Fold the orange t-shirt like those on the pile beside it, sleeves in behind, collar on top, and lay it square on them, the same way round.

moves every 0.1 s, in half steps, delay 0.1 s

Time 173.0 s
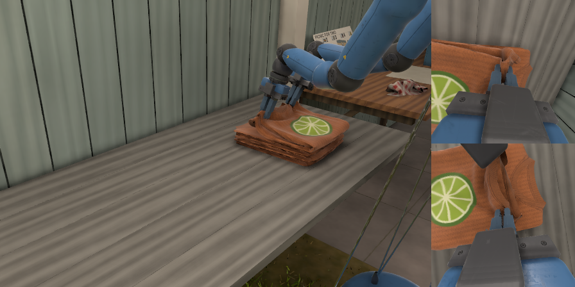C525 R571632624456582463427492568008e650575587 L543632593469595491428483567013e588572524

R493520507497500496500 L491520507497500496500
R493520507497500496500 L493520507497500496500
R495522505497500496500 L495520505497500496500
R496520503497500496500 L496520503497500496500
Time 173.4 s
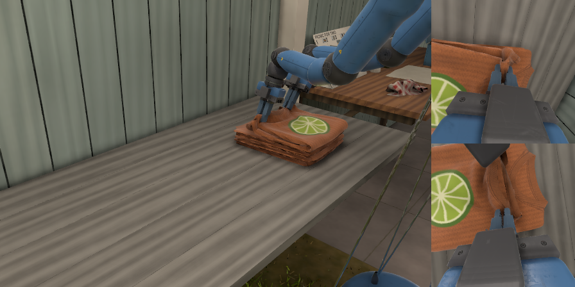C525 R570636625459582460427496568008e647572591 L541636594472595488427487567013e586569527

R496520503497500496500 L496520503497500496500
R496520503497500496500 L496518501495500495500
R498518504497500496500 L498518502
R500512502 L500514500498500498500
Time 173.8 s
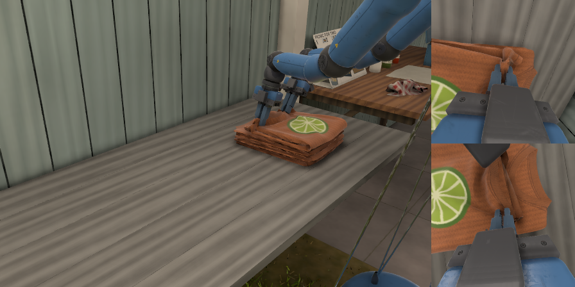C525 R569640626461582457426501568008e642567596 L540641595475596485427492568013e583564533

L500506498498500498500
hold
hold
hold
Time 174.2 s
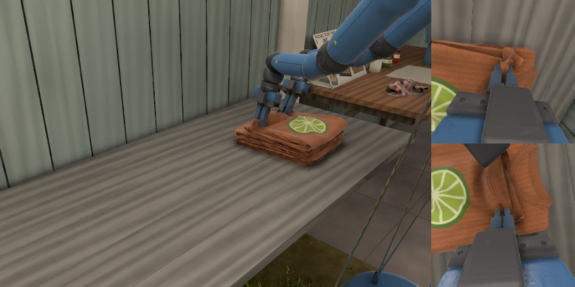C525 R569641626462582457426502568008e642566596 L540641595476596485427493568013e583563533

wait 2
R502504502499500496500 L500506500495500493500
R500504502495500493510 L500504500489500489504
R500504502495500493500 L500502500486500486500
R500504502495500493500 L500504500486500486510
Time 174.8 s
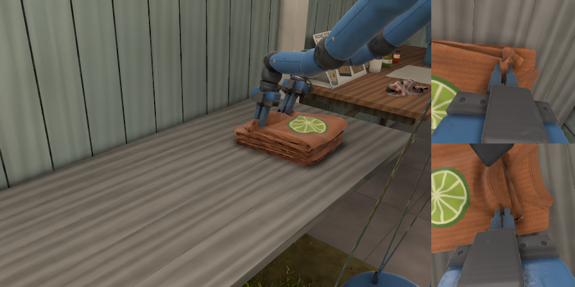C525 R569641626464582455427505568008e640565598 L540641595480596481427498568013e581559537

R500504502497500494500 L502502500491500489505
R500504502499500496508 L502500498497500494505
R498500502 L500500496498500498500
R498500502
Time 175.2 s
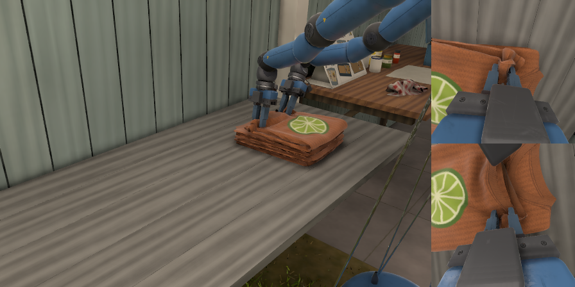C525 R568641626467582453427510568025e638561601 L540642595487596475427508568023e576547546

R498500502
hold
hold
hold
